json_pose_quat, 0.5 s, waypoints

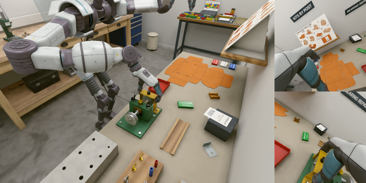R 662 -387 106, 0 0 -100, 99 -15 0, 88, tips 21 4 153, 34 113 155, 9 113 154. L 659 164 462, 0 0 -100, -100 0 0, 119, tips 22 14 152, 30 -130 154, 6 -130 154. Base. Camera 875 -1007 656, -32 71 -63, 91 42 0
{"right": {"position": [0.662, -0.387, 0.106], "rotation": [0.001, 0.759, 0.651, 0.001], "gripper": 0.088, "thumb": [0.021, 0.004, 0.153], "index": [0.034, 0.113, 0.155], "middle": [0.009, 0.113, 0.154]}, "left": {"position": [0.659, 0.164, 0.462], "rotation": [0.001, 0.707, -0.707, 0.002], "gripper": 0.119, "thumb": [0.022, 0.014, 0.152], "index": [0.030, -0.130, 0.154], "middle": [0.006, -0.130, 0.154]}, "base": [0.000, 0.000, 0.000]}

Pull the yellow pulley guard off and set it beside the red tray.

{"right": {"position": [0.662, -0.386, 0.147], "rotation": [0.002, 0.759, 0.651, 0.002], "gripper": 0.074, "thumb": [0.022, 0.027, 0.153], "index": [0.033, 0.101, 0.155], "middle": [0.009, 0.104, 0.154]}}
